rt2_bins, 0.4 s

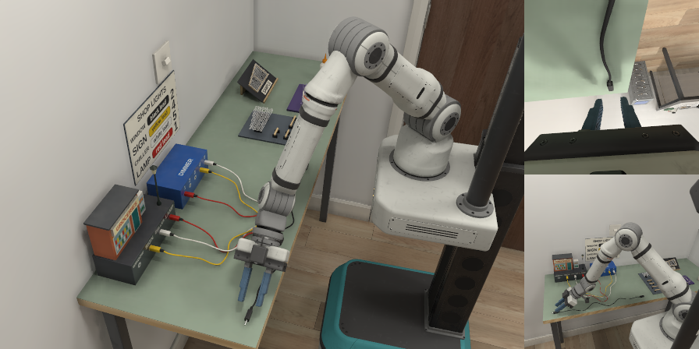R 407 535 47, 7 76 -64, -100 9 0, 30. Camera 233 1211 971, 17 -75 -64, -97 -23 1

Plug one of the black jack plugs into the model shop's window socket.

0 129 133 110 128 128 130 186
